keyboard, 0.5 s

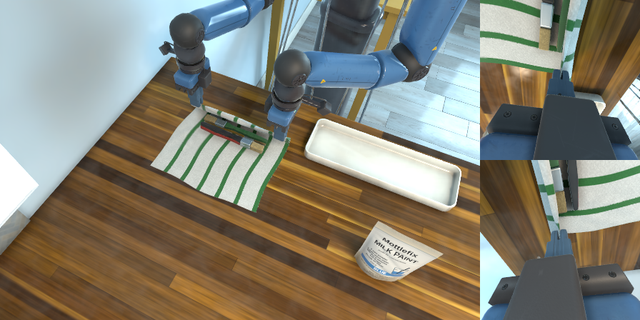R -113 735 678, 0 100 0, -46 0 -89, 2. L 110 735 563, 0 100 1, 46 -1 89, 2. Base. Camera 797, 1 84 55, 100 -1 0

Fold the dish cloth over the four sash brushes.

R> a28 f19 s52 x2 L> a28 f20 s53 x2
